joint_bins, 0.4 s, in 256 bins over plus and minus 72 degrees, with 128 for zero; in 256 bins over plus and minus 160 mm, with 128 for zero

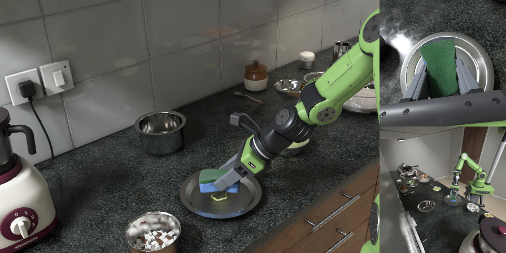R joints 98 49 37 121 -13 -3 115, 310 -347 918, 69 -11 -72, -16 -99 0, 47. Torso joints 216. Camera 252 458 1508, 14 -86 -48, -99 -12 -7

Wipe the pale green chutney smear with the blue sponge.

126 133 126 129 128 123 125 122 128
